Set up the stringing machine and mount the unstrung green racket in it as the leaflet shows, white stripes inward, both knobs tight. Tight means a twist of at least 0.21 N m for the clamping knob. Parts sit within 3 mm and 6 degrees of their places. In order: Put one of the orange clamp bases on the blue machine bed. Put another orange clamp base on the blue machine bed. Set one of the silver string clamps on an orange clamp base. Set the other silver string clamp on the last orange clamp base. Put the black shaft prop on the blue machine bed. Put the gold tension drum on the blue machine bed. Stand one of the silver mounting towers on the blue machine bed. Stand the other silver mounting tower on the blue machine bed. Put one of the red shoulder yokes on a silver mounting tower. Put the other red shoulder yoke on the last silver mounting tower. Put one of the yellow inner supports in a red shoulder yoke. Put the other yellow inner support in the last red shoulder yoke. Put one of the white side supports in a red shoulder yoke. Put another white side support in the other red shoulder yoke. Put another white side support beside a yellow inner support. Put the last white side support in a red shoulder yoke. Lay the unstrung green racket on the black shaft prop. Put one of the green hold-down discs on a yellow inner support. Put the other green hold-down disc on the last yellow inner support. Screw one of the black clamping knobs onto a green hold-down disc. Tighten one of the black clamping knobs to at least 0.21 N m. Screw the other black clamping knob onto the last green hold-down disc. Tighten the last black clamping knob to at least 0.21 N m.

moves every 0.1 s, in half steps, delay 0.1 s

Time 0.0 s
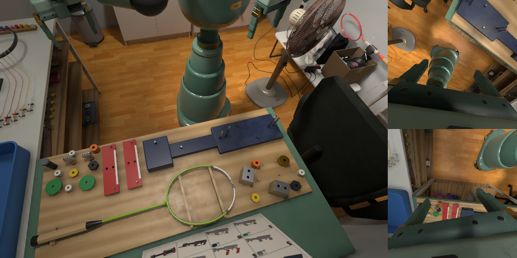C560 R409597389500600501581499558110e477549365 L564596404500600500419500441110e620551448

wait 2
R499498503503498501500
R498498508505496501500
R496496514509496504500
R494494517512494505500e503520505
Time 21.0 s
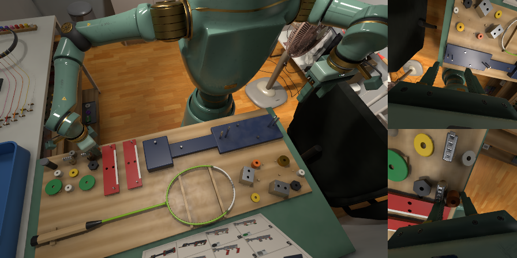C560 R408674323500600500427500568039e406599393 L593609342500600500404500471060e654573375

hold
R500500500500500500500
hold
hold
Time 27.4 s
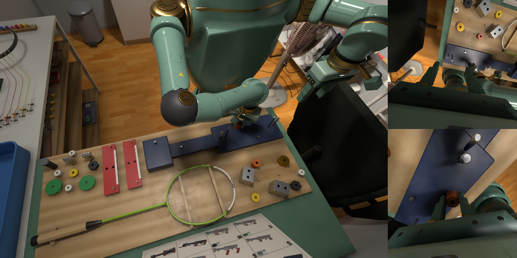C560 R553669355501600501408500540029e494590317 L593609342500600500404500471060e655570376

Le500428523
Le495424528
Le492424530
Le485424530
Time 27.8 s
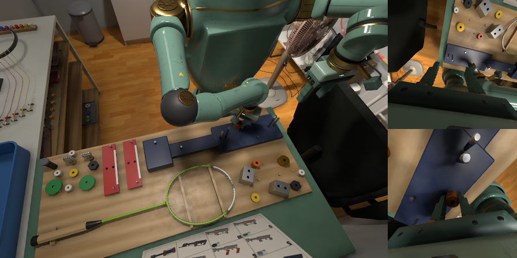C560 R553669355501600501408500540029e494590317 L593609342500600500404500471060e654555381

L501498502e478424529
Le471424530
Le464426530
L502498499500498500500e464438525
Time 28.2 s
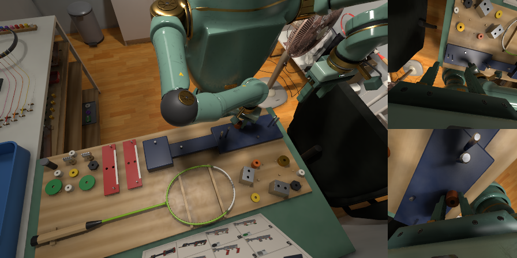C560 R553669355501600502408500540029e494590317 L593609343500600500404500471060e648539387

Le477464516
hold
hold
R500500500500500500514
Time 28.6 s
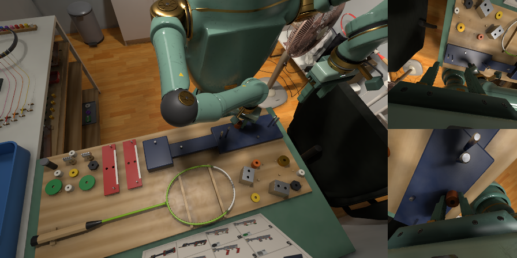C560 R553669355501600502408500540029e494590317 L593609342500600500404500471060e645534389

R500500500500500500513
R500498500
R501480502 L491496492500504500500
R500454500 L480494477500508500500
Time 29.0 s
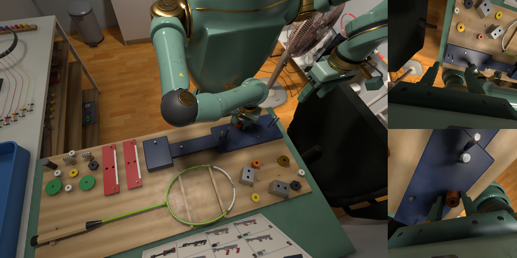C560 R553668355501600502408500540042e494589317 L593608342500600500404500471060e644534388

R481430490 L460508454499518498500
R453416479 L441534433499532498485
R426420464 L429556421500544500500
R406434453 L427570417498552501500
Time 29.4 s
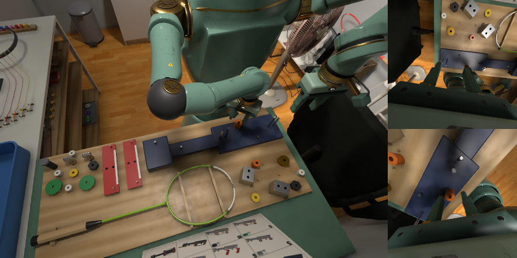C560 R545652351501600501408501540042e482578316 L582614329501600501400501492045e634540374

R394448448 L435584427498556501500
R387456447501500502500e356460539 L444600438498558501500
R385464448e360466553 L456612452498558501500
R383468449 L467622463497556502500
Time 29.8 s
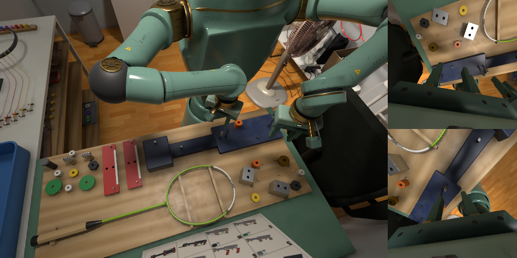C560 R523643339501600501408501539042e453570324 L571634315501600501405500532045e624559359

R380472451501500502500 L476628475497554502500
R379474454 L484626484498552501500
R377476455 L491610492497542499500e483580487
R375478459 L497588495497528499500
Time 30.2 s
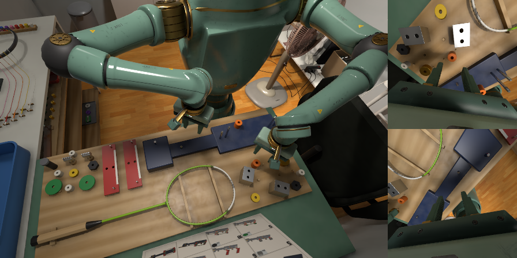C560 R498637328501600501408500539042e427571342 L567660311501600501422500563045e619579353

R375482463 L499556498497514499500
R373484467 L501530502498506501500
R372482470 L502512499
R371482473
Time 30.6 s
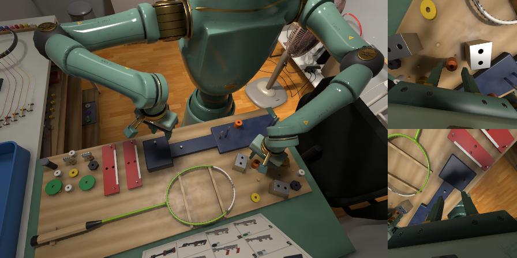C560 R472633320501600501408500540042e412580362 L567668311501600500427501568045e618585353

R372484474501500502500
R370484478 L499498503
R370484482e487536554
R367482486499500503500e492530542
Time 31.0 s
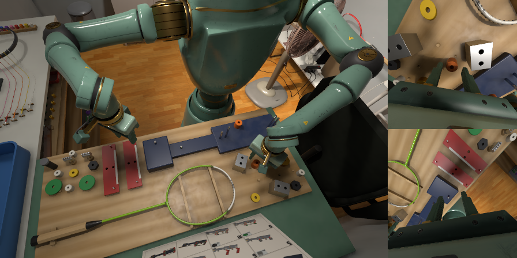C560 R446629315501600501408500540042e407589375 L567668311501600500427501568045e618585353

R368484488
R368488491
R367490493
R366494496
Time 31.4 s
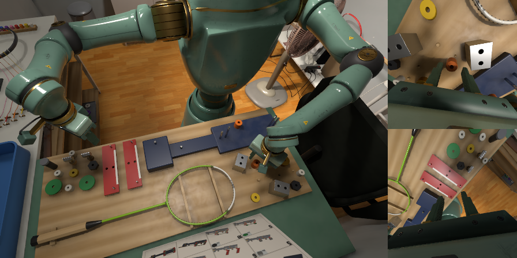C560 R419626312501600501408500539042e406590381 L567668311501600500427501568045e618585353

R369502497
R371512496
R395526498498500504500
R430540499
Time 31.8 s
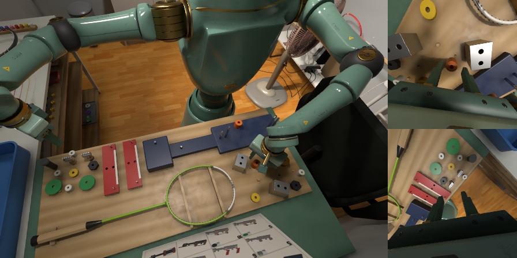C560 R394629311501600501408500539042e406588381 L567668311501600500427501568045e618585353

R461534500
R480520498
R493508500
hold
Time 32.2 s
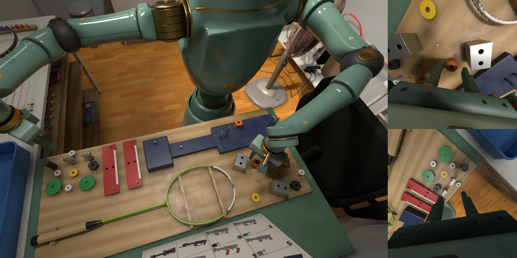C560 R389634310500600500408500539042e406589380 L567668311501600500427501568045e618585353

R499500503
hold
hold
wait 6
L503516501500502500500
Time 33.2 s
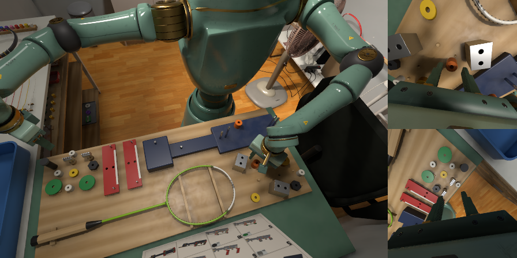C560 R389634310499600500408499539042e406589380 L567668311501600500427501568045e618585353

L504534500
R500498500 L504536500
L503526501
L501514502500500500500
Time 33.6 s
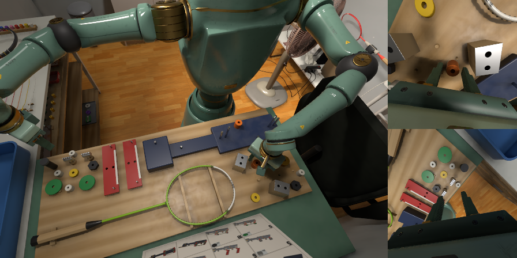C560 R389634310499600500408499539042e406589380 L568674311501600500427501569045e618590353

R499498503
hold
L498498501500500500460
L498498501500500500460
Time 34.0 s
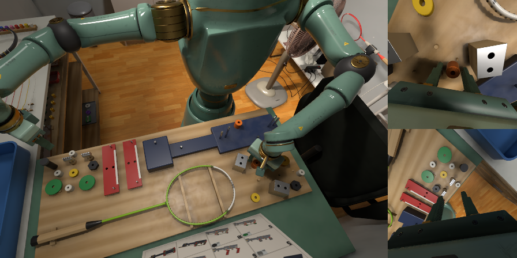C560 R389634310499600500408499539042e406589380 L568675311501600500427500569040e618590353

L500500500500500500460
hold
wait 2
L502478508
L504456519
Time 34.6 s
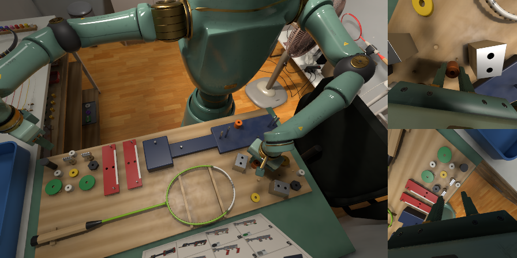C560 R389634310499600500408499539042e406589380 L568675311501600500427500569029e618589353

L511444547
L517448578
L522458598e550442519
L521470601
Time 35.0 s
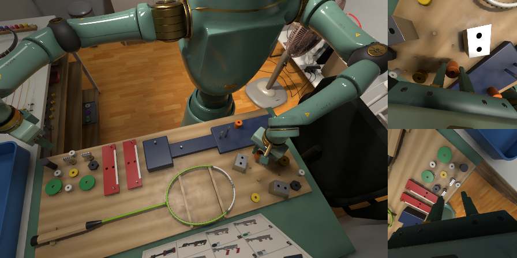C560 R389634310500600500408499539042e406589380 L570664322500600499427501569029e628578356

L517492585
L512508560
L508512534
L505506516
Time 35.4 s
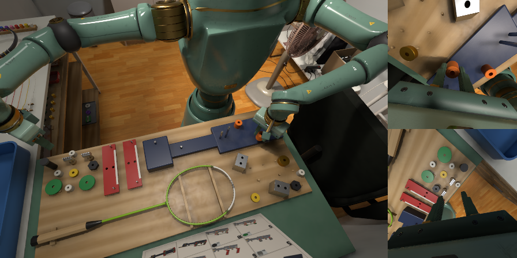C560 R389634310500600500408499539042e406589380 L573663337501600500427501569029e633575359

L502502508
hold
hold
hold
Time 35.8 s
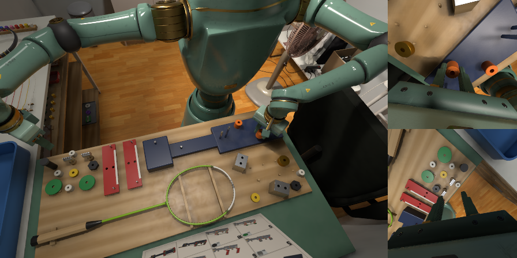C560 R389634310499600500408499539042e406589380 L573664339501600500427500569029e633575359

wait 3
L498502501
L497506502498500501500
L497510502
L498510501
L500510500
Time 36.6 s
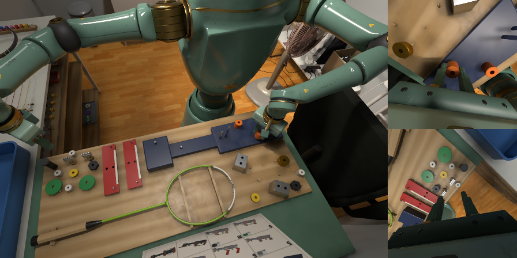C560 R389634310499600500408499539042e406589380 L572666339500600499427501569029e633576359

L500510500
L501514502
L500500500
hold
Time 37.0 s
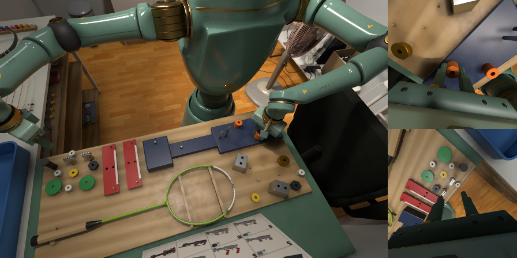C560 R389634310499600500408499539042e406589381 L572666339500600499427501569029e633577359

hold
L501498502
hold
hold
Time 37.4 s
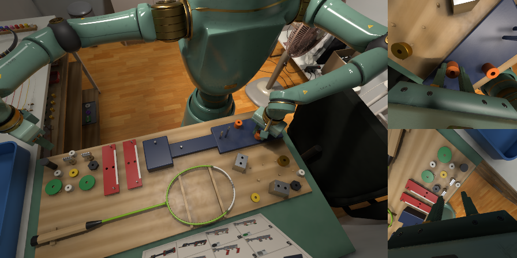C560 R389634310499600500408499539042e406589380 L572666339500600499427501569028e633577359

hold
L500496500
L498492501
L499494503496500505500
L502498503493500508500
